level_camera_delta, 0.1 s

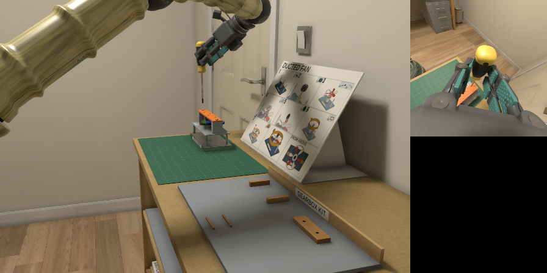R 3 80 1331, -64 62 46, 59 2 80, 32. Base. Camera 360, 0 25 97, 100 1 0

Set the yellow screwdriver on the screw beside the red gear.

R498501508502496501488 B500500500
